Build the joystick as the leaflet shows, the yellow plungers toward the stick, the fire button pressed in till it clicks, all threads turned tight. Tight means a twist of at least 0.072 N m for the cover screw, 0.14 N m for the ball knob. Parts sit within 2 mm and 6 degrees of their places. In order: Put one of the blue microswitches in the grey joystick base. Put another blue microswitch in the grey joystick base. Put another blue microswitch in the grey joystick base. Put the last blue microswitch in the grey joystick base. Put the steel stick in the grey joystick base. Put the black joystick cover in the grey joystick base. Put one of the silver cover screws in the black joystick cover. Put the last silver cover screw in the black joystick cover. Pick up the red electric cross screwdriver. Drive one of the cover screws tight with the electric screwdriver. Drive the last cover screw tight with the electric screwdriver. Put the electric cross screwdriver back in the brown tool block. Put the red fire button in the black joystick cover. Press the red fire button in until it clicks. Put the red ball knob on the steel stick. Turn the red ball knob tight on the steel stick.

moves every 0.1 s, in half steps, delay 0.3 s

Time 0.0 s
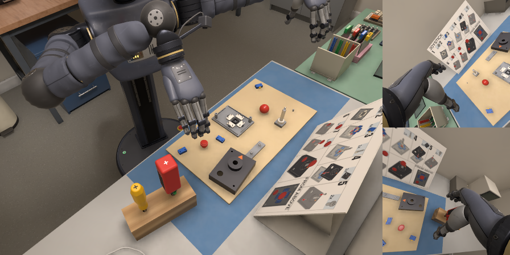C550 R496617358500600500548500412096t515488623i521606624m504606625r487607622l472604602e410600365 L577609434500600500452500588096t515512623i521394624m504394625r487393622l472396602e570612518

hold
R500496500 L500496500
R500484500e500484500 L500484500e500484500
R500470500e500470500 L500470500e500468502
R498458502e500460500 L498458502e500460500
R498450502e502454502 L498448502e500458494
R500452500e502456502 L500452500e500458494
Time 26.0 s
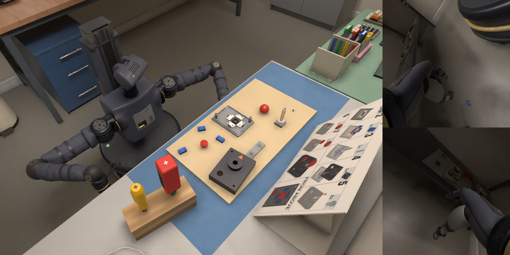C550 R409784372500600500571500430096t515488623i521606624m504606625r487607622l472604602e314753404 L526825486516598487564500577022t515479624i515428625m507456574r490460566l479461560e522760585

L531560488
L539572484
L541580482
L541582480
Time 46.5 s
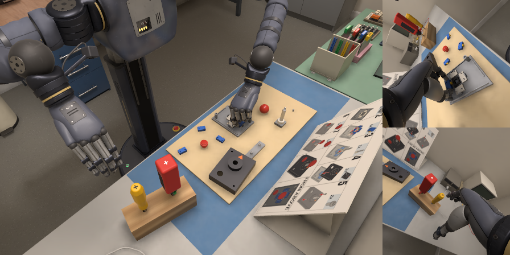C550 R445619335500600500571500429096t515488623i521606624m504606625r487607622l472604602e350588367 L535675402512598485568503574014t514473624i516434625m507455563r490457556l478458551e571608498

L498476500500504500500t500503500
L484468499502510500500m500501505r500502504l501502503
L468470498506518502500t501501500i500499500m500501506r500501503l500501503
L440480495510534504500m500500506r500502507l500501504
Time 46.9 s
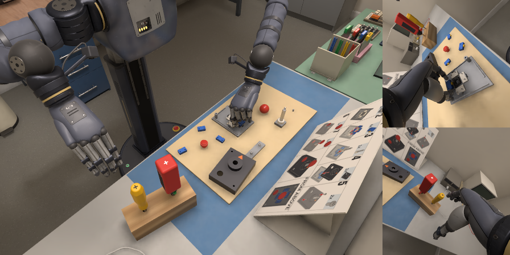C550 R445619335500600500571500429096t515488623i521606624m504606625r487607622l472604602e350588367 L535673402512598485567503574019t514477624i516431625m507455563r490457556l478458551e571608498

L416492492514548505500i500499500m500500506r500500504l500501502
L406494491516554505500i499499500m499500505r500501503l501503504
L404496491514554505500m499501504r500500502l501502503e474506413
L412504494514548505500m500500502r500500502l501501503e468508414
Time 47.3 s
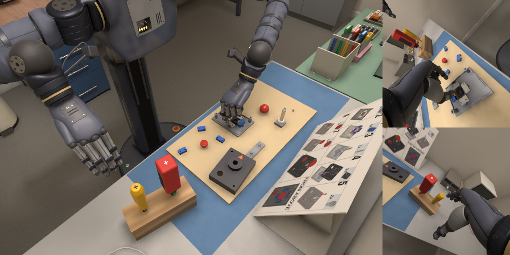C550 R445619335500600500571500429096t515488623i521606624m504606625r487607622l472604602e350588367 L527668401509599488578501563020t515478624i516429625m507456568r490459560l478459554e571606493

L428512496512540505500r500500502e468512428
L456522498508524504500r500500502
L486530499502508502500l500499501
L500520500
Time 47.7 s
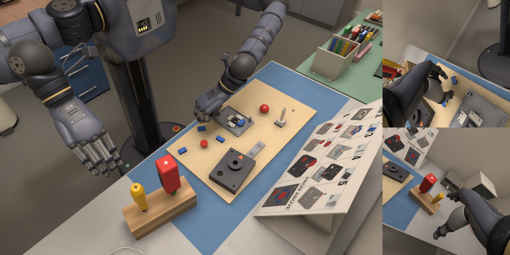C550 R445619334500600500571500429096t515488623i521606624m504606625r487607622l472604602e350588367 L506668399502600497596499527021t515478624i515428625m506457573r490459564l479462558e566608473

L502506502500500500500
L500500500
hold
hold
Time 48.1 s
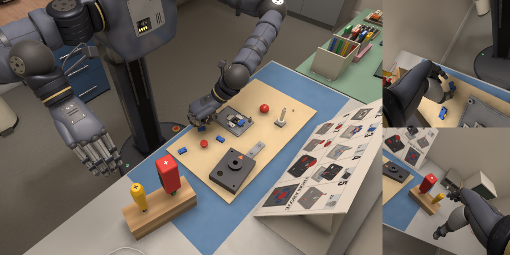C550 R445619335500600500571500429096t515488623i521606624m504606625r487607622l472604602e350588367 L501673399500600500599500516021t515478624i515428625m507456574r490459566l479461559e562611468

hold
L500512500
L500522500
L500526500
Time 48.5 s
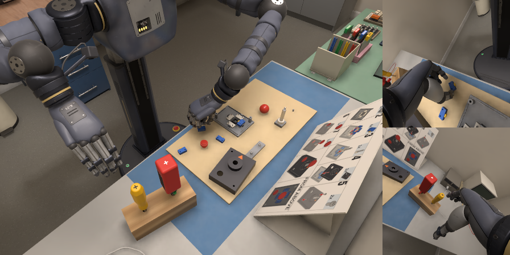C550 R445619334500600500571500429096t515488623i521606624m504606625r487607622l472604602e350588367 L500673399500600500599500516021t515478624i515428625m507456574r490459566l479461559e562611468

L500522500
L500512500
hold
hold
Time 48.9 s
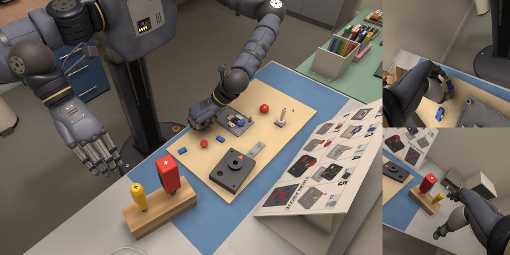C550 R445619334500600500571500429096t515488623i521606624m504606625r487607622l472604602e350588367 L500678399500600500599500516021t515478624i515428625m507456574r490459566l479461559e561614467

Lt500496500i500504500
hold
Lt500496500i500504500
Lt500496500i500505500
hold
Lt500496500i500505500
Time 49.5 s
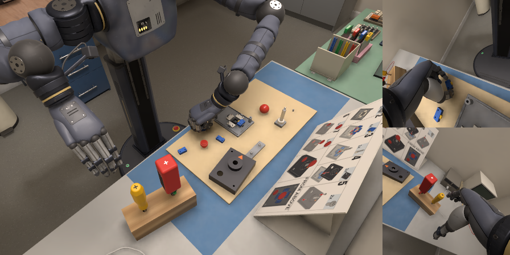C550 R445619335500600500571500429096t515488623i521606624m504606625r487607622l472604602e350588367 L500678399500600500599500516017t515476624i515431625m507456574r490459566l479461559e561615467

Lt500494498i501507498
Lt501486496i502515496m500500497r500500497l500500497
L502498500t502479493i504521492
L506482500500506500500i503519493m500500497r500500497l501500497
L516466503500516500500t502479494i503520493m500500497r500500497l501499498
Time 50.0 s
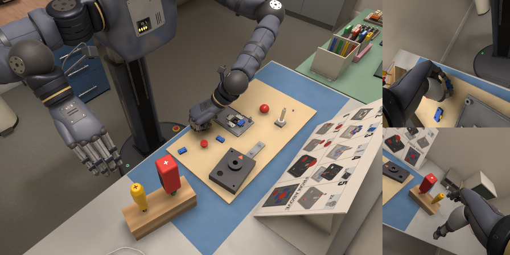C550 R445619335500600500571500429096t515488623i521606624m504606625r487607622l472604602e350588367 L500678399500600500599500516013t515473624i515433626m507456574r490459566l479461559e561615467

L532468504500532500500m500500497l501499498
L548478502500548500500m500500497r500500497l500500498
L554482503500556500500t502479493m500500497r500500497l500500498e489484473
L554482505500558500500e488480467
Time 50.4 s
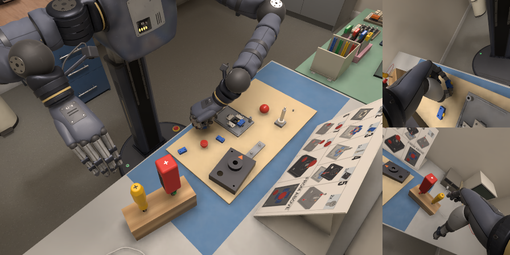C550 R445619335500600500571500429096t515488623i521606624m504606625r487607622l472604602e350588367 L502675399500600500599500511012t515472624i515435625m507456570r490459562l479460556e562613467

L554484505500558500500m500500497r500499497l500499498e488480469
L554486505500558500500
L552488505500556500500m500500497l500499498
L546496504502550498500
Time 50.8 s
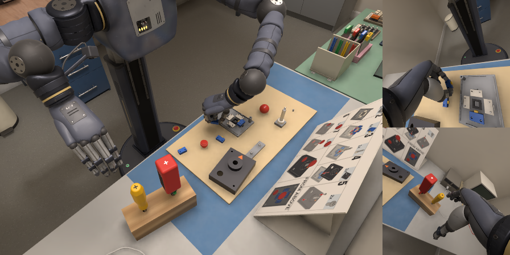C550 R445619334500600500571500429096t515488623i521606624m504606625r487607622l472604602e350588368 L514670400500600499596500471012t515472624i515435625m507456567r490459559l479460553e560610463

L530514502502532498500m500499498r499499499l500499499
L514528501500514498500
L504522502
hold
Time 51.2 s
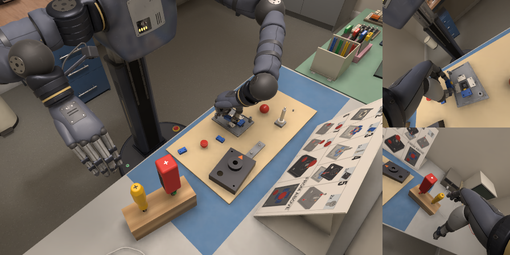C550 R445619335500600500571500429096t515488623i521606624m504606625r487607622l472604602e350588367 L525668401499600500575500434011t515472624i515435625m507456563r490458557l478459551e557607457

hold
L500500500500500500500
hold
hold
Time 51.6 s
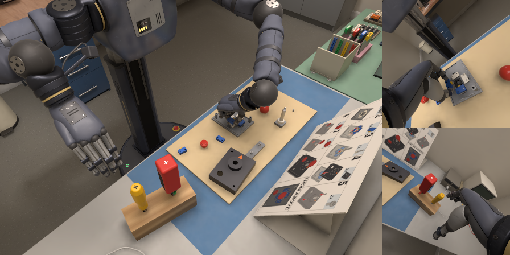C550 R445619335500600500571500429096t515488623i521606624m504606625r487607622l472604602e350588367 L527672402500600500571500430012t515472624i515435625m507455562r490458556l478458551e556608456

hold
L498502498502502500500
L498508498
L500514500
L502516500
L500514500
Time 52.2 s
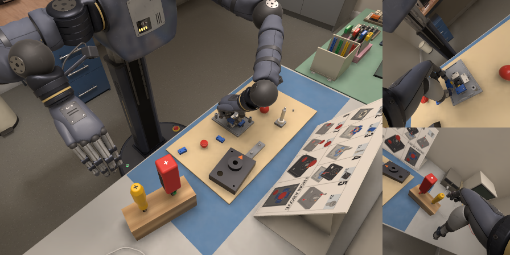C550 R445619335500600500571500429096t515488623i521606624m504606625r487607622l472604602e350588367 L527672401500600500571500429012t515472624i515435625m507455562r490458556l478458551e555609455

hold
hold
Lt501484496i502515496
L500502500500498500500t500495499i501505499e502494502
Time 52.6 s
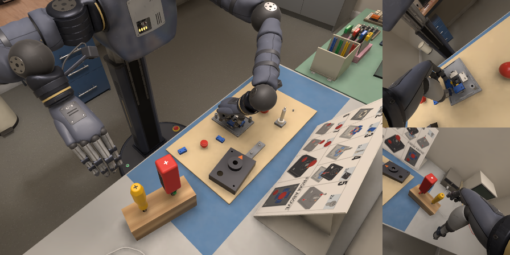C550 R445619335500600500571500429096t515488623i521606624m504606625r487607622l472604602e350588367 L527675401500600501570501429012t515472624i515435625m507455562r490458556l478458551e554610455

Lt500501500i500499500
L500500500t500502500i500498500
L500490500t500503500i500497500
L498476500t500504500i500496500
